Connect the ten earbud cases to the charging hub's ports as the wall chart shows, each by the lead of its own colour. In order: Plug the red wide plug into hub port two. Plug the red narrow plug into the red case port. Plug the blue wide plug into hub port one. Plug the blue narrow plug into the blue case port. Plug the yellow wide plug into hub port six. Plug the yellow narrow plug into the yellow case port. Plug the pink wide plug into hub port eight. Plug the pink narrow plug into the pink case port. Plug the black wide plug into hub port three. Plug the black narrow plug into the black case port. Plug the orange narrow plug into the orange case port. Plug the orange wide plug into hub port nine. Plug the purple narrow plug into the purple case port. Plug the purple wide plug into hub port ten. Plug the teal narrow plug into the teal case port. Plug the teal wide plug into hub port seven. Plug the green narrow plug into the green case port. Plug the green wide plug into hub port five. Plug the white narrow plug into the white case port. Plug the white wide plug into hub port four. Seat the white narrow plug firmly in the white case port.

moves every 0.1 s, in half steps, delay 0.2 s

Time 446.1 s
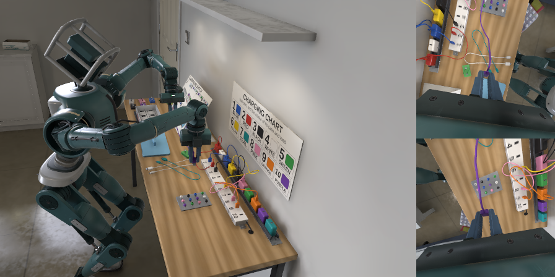C529 R498671502500600500598500520016e442623452 L470672591511594468405501469011e429622672

B523461499
B522462500
B521464500
B521465500
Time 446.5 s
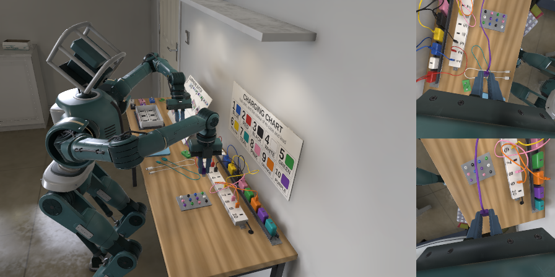C529 R508671485500600500598500520016e451623435 L479672573511594468405501470011e438622655

B520467499
B518469499
B517471499
B515474500
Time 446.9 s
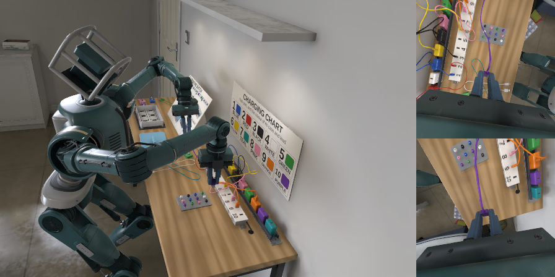C529 R516671470500600500598500520016e458623421 L488672559511594468405501470011e446622641

B514476500
L501500502 B513479500
B511481500
B509484500
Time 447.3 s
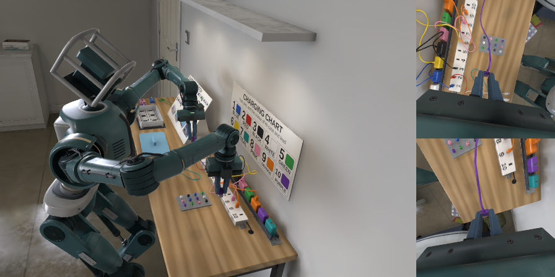C529 R521671459500600500598500520016e464623410 L493672548511594468405501470011e452622630

B508487500
B506490499
B504493499
B502496500
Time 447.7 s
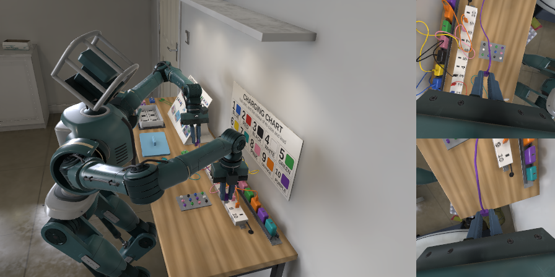C529 R525671453500600500598500520016e467623405 L497672541511594468405501470011e455622624

hold
hold
hold
hold
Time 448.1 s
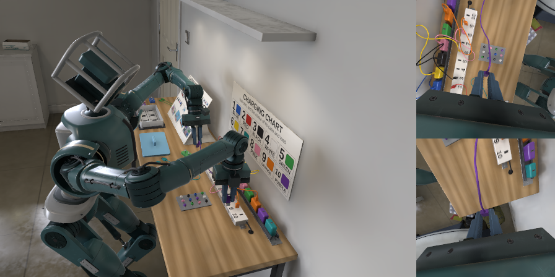C529 R525671451500600500598500520016e468623404 L498672540511594468405501470011e455622623

R505524520505500501500 L531538514524498509500
R512552544513498502500 L560572527546498515500
R520582567525496506500 L566582529550498517500
R524596581536494509500 L551564524538498513500
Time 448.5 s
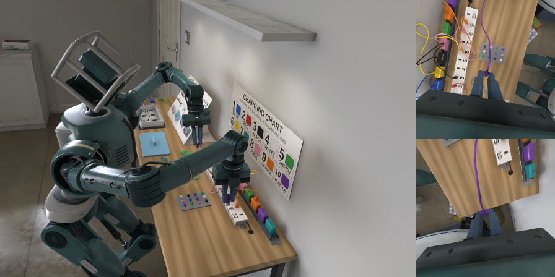C529 R526674454500600503598500520016e470626405 L501677542507597478405500469011e463620617

R524600588545492510500 L528536516522498506500
R528602588554492513500
R535596579562492515500
R539590570563492517500
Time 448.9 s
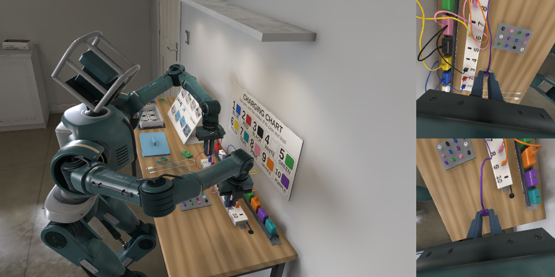C529 R531694470492596528597501525016e477642410 L511688546500600500405500468011e471620608

R536578551551494512500 L502500499
R528566532536496509500
R517540513518498503500
R506518503
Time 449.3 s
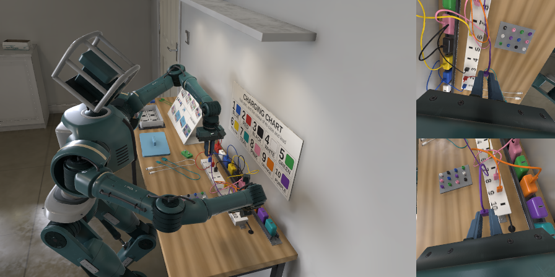C529 R538712483480576561595501530016e481661421 L511688546500600500405500468011e471620608

R503504501502500499500
hold
hold
hold
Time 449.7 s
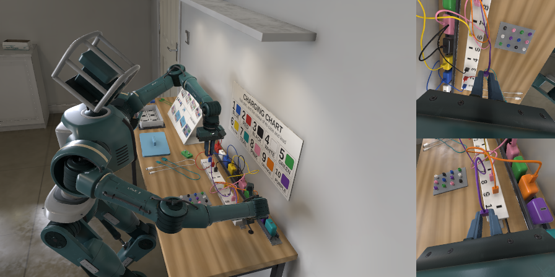C529 R540716484479573565595500531016e482663423 L511687546500600500405500468011e471620608

hold
hold
R499498498
hold
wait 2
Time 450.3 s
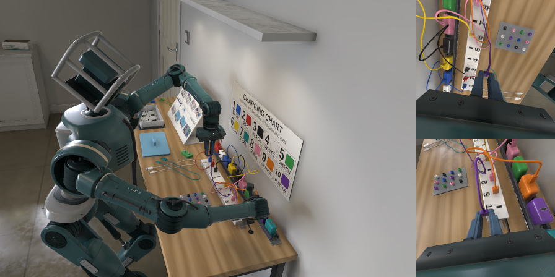C529 R540715484479573565595500531016e481663423 L511687546500600500405500468011e471620608

R513506514
R525510527
R532510535
R530506531
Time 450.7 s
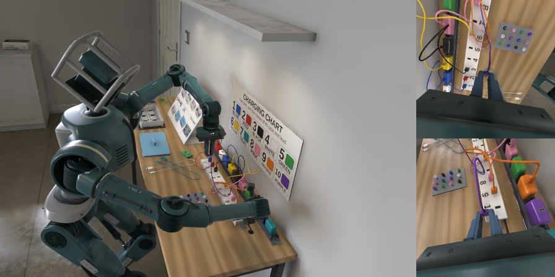C529 R542716487479573565595500531016e483664428 L511687546500600500405500468011e471620608

R519502521
R510502508
R503508501
R500516500
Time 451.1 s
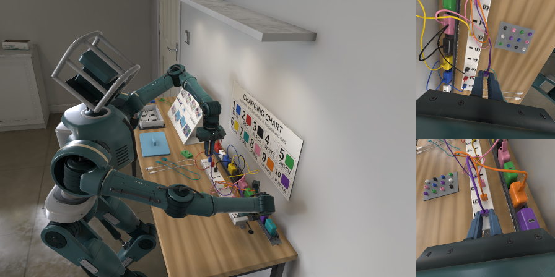C529 R546717491479573565595500531016e485664440 L511688546500600500405500468011e471620608

hold
hold
R499504498498500501500
hold
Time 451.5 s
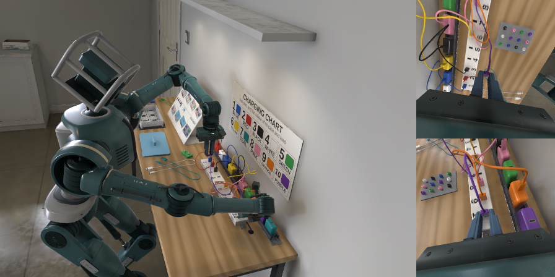C529 R547719491479573566595500531016e485665442 L511687546500600500405500468011e471620608

hold
R499506498
R499510498
R499516498
R499518498 L500500500
R498518497
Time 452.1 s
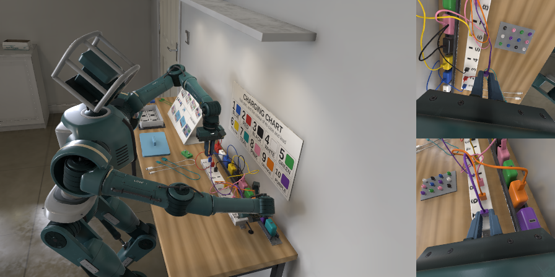C529 R547719491479572566595500531016e485665443 L510687546500600500405500468011e471620608

R498518497
R498520497
R499522498
hold
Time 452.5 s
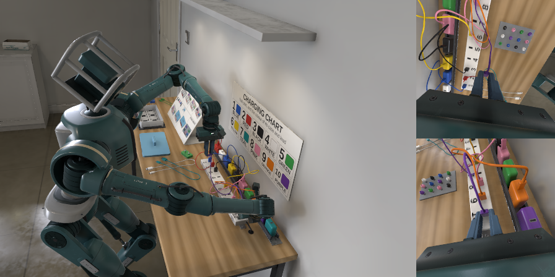C529 R547720491479572567595499531016e485666444 L510687546500600500405500468011e471620608

R498518497
R498518497
hold
hold
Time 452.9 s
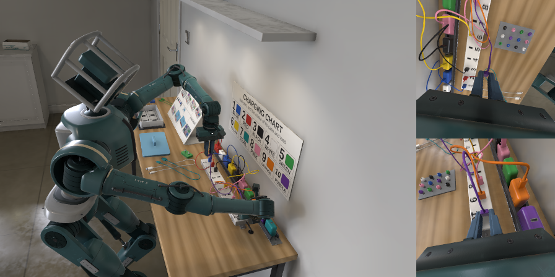C529 R547721491479572567595499531016e485666445 L510687546500600500405500468011e471620608

R499510498496500500510
R496504498
R497502499
hold
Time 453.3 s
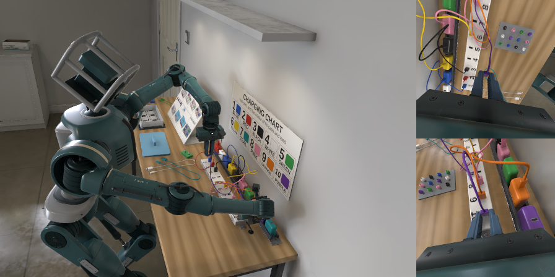C529 R546721491479572566595500531025e485666443 L510688546500600500405500468011e471620608

hold
hold
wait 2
R503474485497502499500
R503450470497506499500
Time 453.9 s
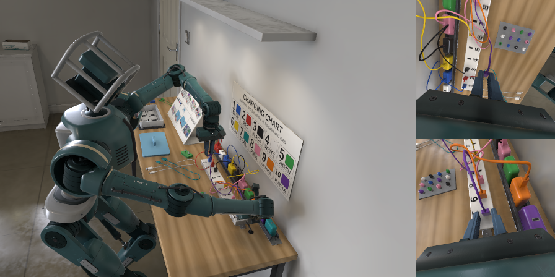C529 R546721491479573565595500531026e485666443 L510687546500600500405500468011e471620608

R499444466492518498500
R491456477487526498500
R487460482486532496500
R484460484485536497500
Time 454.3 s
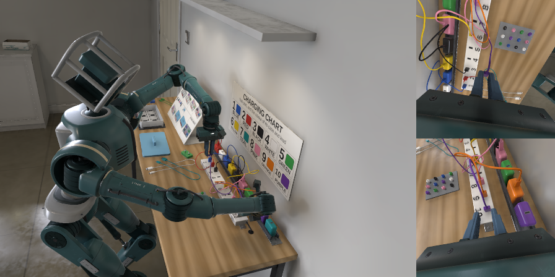C529 R546712486485576563597500522026e483660425 L511687546500600500405500468011e471620608

R477456484478546499500
R463452489475556501500
R447454496473560504500
R435460503473562509500 L505500493
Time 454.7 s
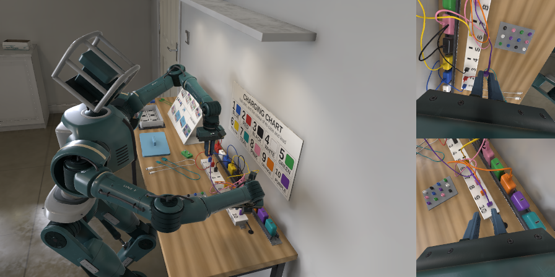C529 R542703483504584554600500493026e477648410 L511687546500600500405500468011e471620608

R426466513475562512500e486414499 L520504470497500499500e517494474
R418470518476562514500 L537508444494500497500
R409470523478562518500 L555514419487500494500
R402472527479562519500 L566516406481500491500
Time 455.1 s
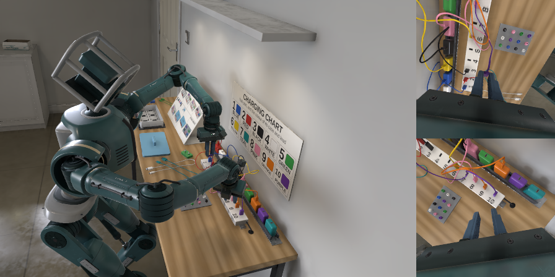C529 R528695484518593532587500451026e473631408 L513688542500600499405500468011e474619603

R394474532480560521500 L571518399477500488500
R388474535484554521500e501440553 L574518397471500487500
R402478530488540516500 L574520397468502484500
R425484523493526511500 L575522398467502482500
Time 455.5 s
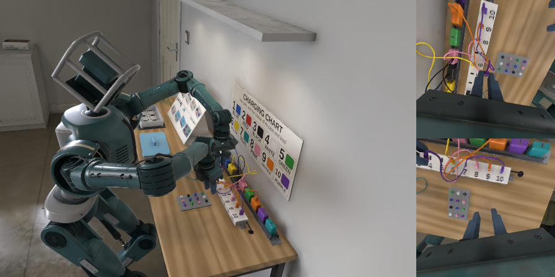C529 R507689490515598510558500419026e473618417 L527691522506599486405501468011e483625590

R460492514 L577524397463500480500e527546452
L577526406458500480500
R498500501501500502500 L579536421455502478500
L575546442455504478500
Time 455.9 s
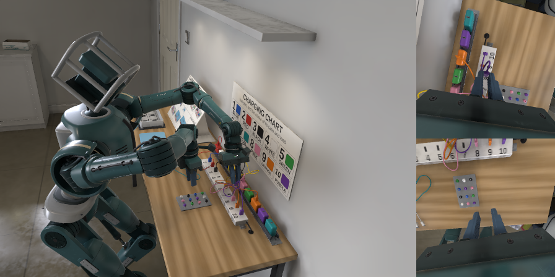C529 R495687494511599504544499410026e473613421 L542696501517591462405504468011e489635580

L558554468464502482500
L539552491476500486500
L519534501
L506516503496500498500
